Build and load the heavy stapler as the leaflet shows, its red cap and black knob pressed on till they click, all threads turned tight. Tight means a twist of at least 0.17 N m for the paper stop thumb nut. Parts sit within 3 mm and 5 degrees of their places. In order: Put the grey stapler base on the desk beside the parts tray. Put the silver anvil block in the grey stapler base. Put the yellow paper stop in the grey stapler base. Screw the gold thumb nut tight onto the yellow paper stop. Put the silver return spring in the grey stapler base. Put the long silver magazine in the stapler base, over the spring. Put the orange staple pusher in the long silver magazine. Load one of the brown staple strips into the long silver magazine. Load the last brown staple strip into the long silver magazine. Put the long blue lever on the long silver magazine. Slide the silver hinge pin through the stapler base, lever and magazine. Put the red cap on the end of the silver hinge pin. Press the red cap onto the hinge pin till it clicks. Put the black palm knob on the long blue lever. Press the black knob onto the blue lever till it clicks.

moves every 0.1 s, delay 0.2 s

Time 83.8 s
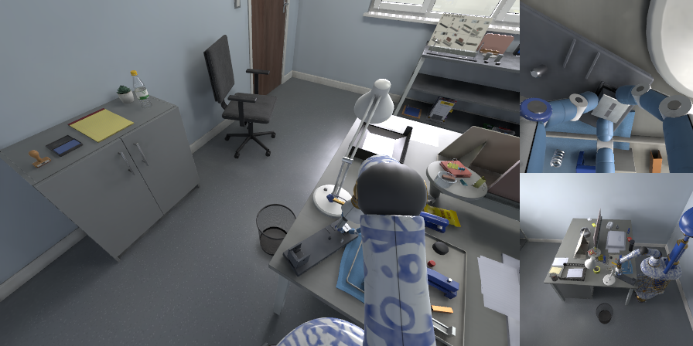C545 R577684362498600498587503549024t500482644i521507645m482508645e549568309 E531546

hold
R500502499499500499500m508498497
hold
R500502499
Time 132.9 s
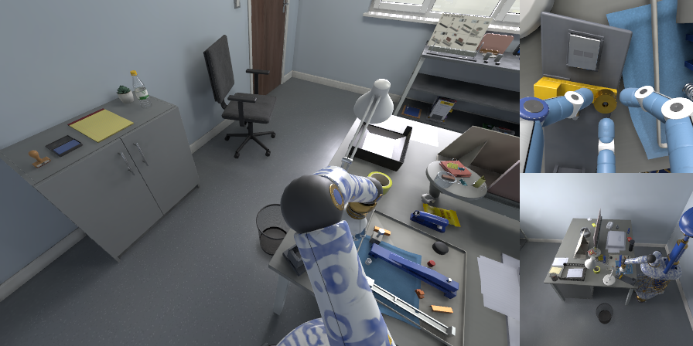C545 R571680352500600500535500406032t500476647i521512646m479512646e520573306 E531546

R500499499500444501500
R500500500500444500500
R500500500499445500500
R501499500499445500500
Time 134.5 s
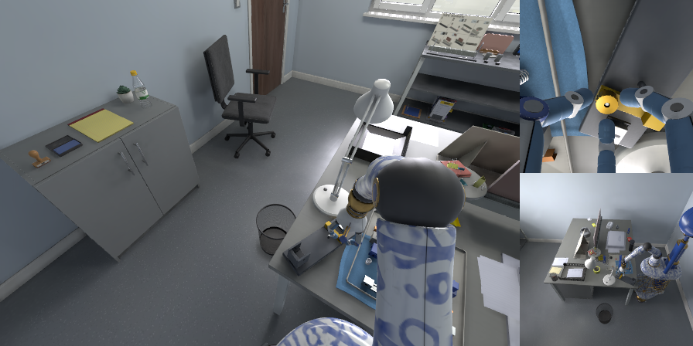C545 R571679352500600500446500584032t500476647i521512646m479513646e549558300 E531546

R500500500499445501500
R500500499499445500500
R500500500500444501500
R500500500500444501500
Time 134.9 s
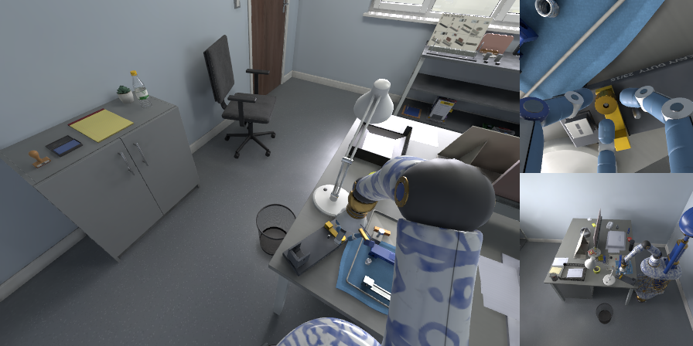C545 R571679352500600499401500516032t500476647i521512646m479513646e557557298 E531546

R500500500500445501500
R500500499500445501500e515501496
R500500500500448500500
R500500500500467500500
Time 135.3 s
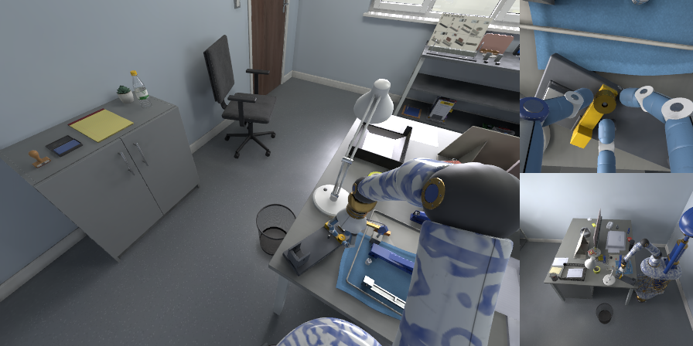C545 R571679352499600500422500437032t500476647i521512646m479513646e565557297 E531546

hold
hold
hold
R499505501
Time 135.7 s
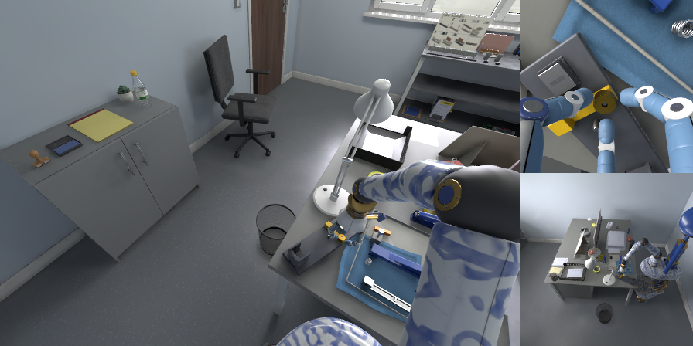C545 R571679352500600500452500412032t500476647i521512646m479513646e568557296 E531546

R498509502t500503500i498499500m501499500
Rt500508500i493496500m506496500
R500502500500500500500t500505500i491495500m509494500
Rt500505500i496497500
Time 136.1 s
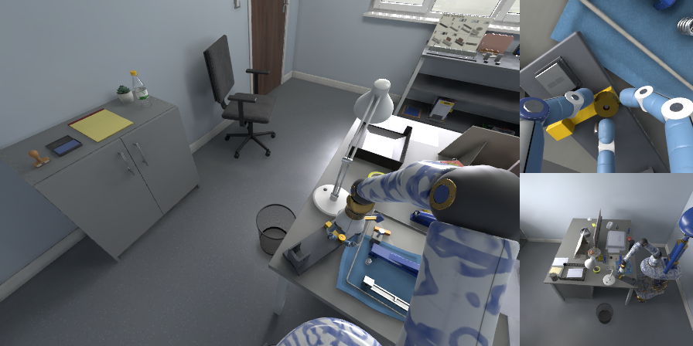C545 R570682352500600500452500412031t500477647i520512646m479512646e569559297 E531546

Rt500500499i501500500m504498501
Rt500504499i495497498m502499499
Rt500509496i488493494m509495495
Rt500512495i484490492m512493492
R500500500500504500500i485491492
R500499500500523500500
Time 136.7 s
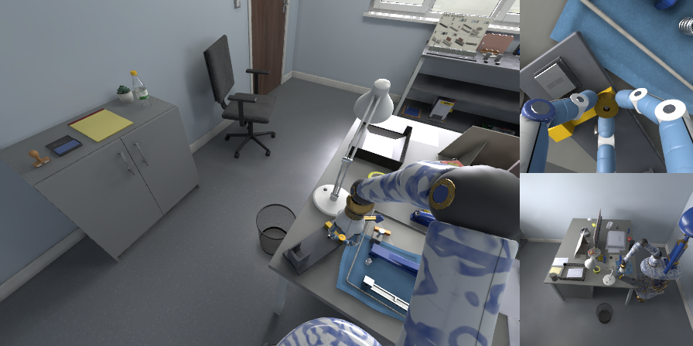C545 R570682352500600500452500412020t500482647i516509647m486508647e569559297 E531546

R500499500500544499500
R500499500500554499500t500511495i485491492m512493493
R500499500501556499500t500513494i483490491m514492492
R500499500501556500500t500515493i481489489m516491490e480499504
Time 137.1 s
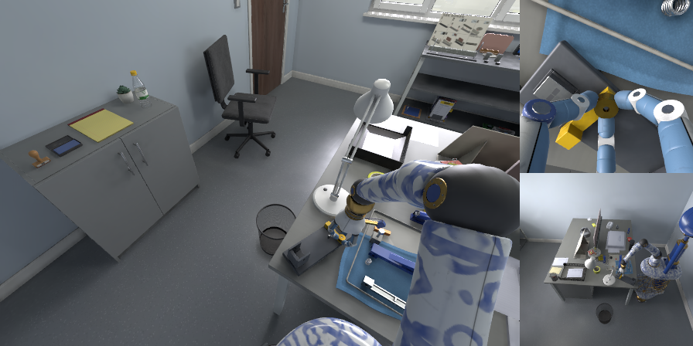C545 R570682352500600500426500433018t500482646i515509647m486508646e566559298 E531546

R500499500500556500500m517490490
R500498500500556499500
R500498500500556499500
R499498500500556500500
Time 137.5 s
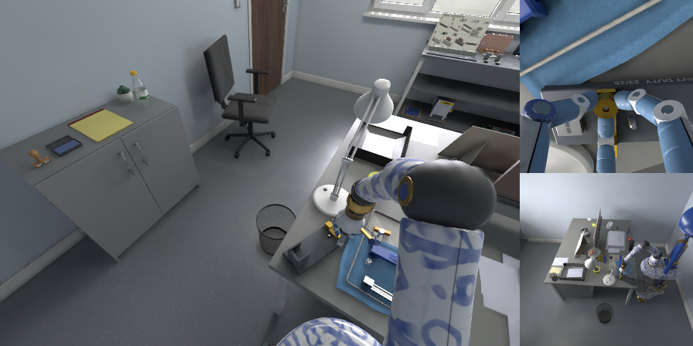C545 R571682352499600500401499511018t500482646i515509646m486508646e558559300 E531546

R500498500500556500500
R499498500501556499500
R499498500501555499500e478503503
R499498500500556499500
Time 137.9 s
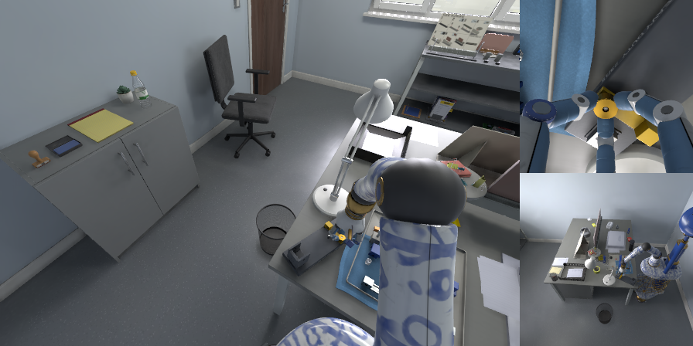C545 R571682352499600500451500587018t500482647i514509646m486507646e549560301 E531546

R499498500500555500500
R499497500501555500500
R499497500501556499500i484488490m519491489
R499497500500556499500
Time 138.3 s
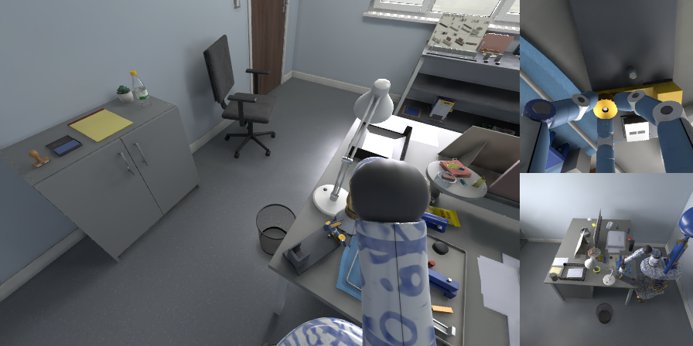C545 R571682352500600500522500597018t500482647i514509646m485507646e542561303 E531546

R499497500500555500500e479509504
R499497501501555500500
R499497501501556499500
R499497501500556499500
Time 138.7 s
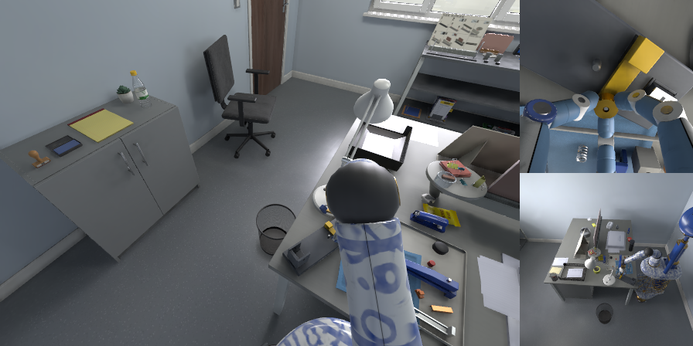C545 R571682352499600500592501539018t500483646i514509647m485508646e532566304 E531546

R499497501500556500500
R499497501501556500500
R499497501501556499500e481512502
R499497501500555499500i482487488m519489488
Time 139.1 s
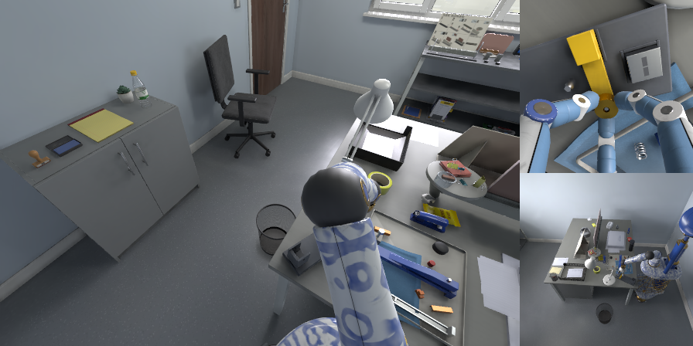C545 R571682352499600500590500457018t500483646i514509647m485509646e525570306 E531546

R500496501500556500500
R500496501501556500500
R500497501501556499500e484514502
R500497501500556499500
